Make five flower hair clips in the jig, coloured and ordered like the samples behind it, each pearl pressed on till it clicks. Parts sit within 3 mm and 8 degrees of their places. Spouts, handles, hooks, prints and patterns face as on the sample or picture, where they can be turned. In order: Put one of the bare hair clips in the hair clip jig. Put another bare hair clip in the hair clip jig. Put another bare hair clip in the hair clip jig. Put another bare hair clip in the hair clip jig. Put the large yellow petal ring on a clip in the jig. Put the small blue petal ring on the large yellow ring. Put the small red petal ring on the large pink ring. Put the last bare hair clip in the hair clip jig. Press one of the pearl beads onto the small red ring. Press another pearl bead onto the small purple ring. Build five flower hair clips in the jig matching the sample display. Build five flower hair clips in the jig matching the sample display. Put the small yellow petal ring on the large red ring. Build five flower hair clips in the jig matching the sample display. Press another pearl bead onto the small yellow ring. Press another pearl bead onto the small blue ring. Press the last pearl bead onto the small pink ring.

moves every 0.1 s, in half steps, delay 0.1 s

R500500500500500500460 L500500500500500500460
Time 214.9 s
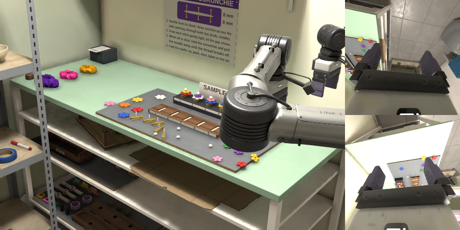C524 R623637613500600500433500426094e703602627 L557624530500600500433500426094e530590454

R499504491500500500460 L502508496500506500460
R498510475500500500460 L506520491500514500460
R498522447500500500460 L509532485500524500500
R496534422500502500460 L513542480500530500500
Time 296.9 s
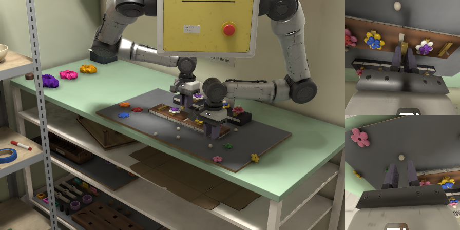C524 R534692639500600500426500567023e615648653 L514684692500600500427500568011e434620698

L503498501500498500500
L501500502
R500500500
hold
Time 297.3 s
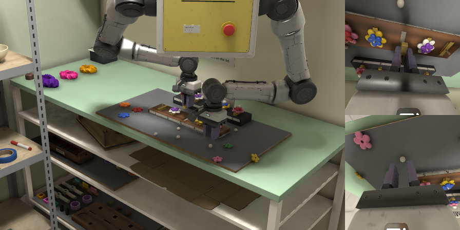C524 R534693639500600500426500567023e615648652 L514684692500600500426500567011e435620698

hold
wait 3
R500510500 L500512500
R500524500 L500528500
R500534500 L502544499
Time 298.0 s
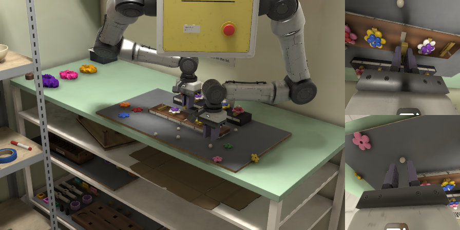C524 R534695639500600500426500567023e615648652 L514687693500600500426500567011e435621698

R500538500e496502500 L502552499
R500530500 L499544498
R500520500500498500500 L498528501
R500512500 L500516500
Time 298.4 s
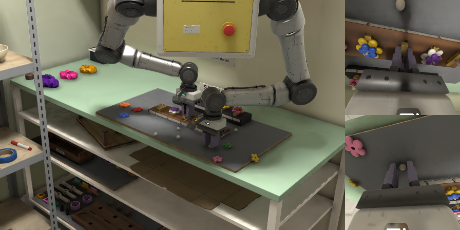C524 R534702638500600500426500567023e614648651 L515696692500600500426500568011e437625695

R500510500500500500500 L500510500
L500506500
R500502500
R500502500
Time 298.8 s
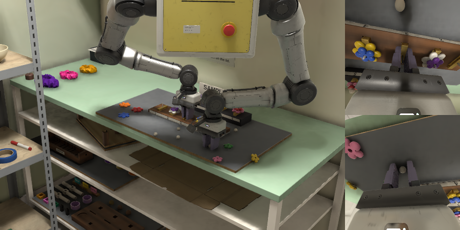C524 R534703638500600500426500567023e614648651 L515698692500600500426500567011e437626695

L500500500
R500500500
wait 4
R500500500500500500477 L500500500500500500511
hold
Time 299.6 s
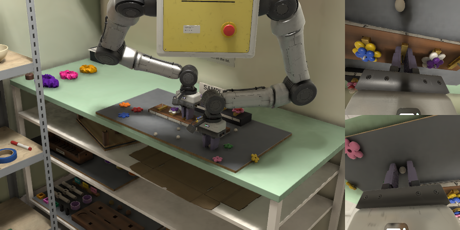C524 R534703638500600500426500567023e614648651 L515698692500600500426500567011e437626695

hold
hold
hold
hold
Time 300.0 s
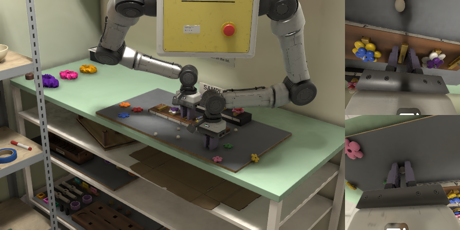C524 R534703639500600500426500567014e614648651 L515698692500600500426500567022e437626695

R500494500 L500494500
R500484500 L499484498
R500470500 L489476483e486488504
R500454500 L476476458
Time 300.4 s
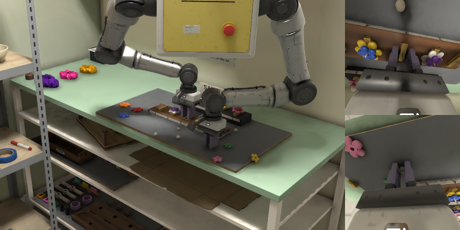C524 R534700638500600500426500567014e614648651 L514695691500600500426500567022e436624695

R498452501e499496510 L466484441
R499466498e497498511 L462494432
R500482500 L468498442
R500492500 L478500462
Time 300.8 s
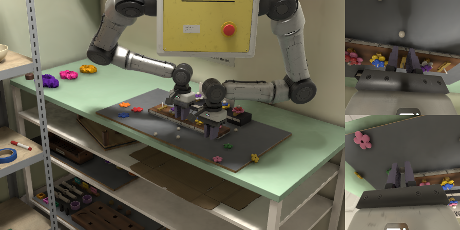C524 R534692638500600500426500567014e614648653 L506693678500600500426500567022e428625690

R500496500 L490500480
L495500492
hold
hold
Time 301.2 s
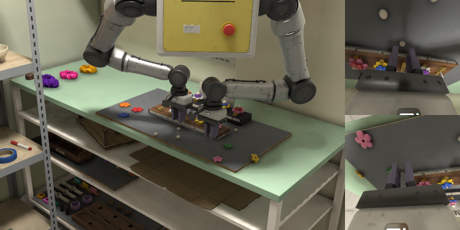C524 R534691638500600500426500567014e614648653 L505692675500600500426500567022e427626689

hold
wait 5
L499516498
L499532498
L502540499
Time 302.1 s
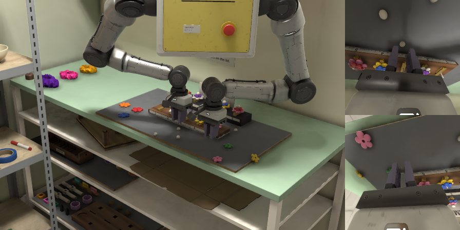C524 R534691639500600500426500567014e614648653 L505695675500600500426500567022e427627688

L501540502
L500530500
L499518498
L500510500e504500502
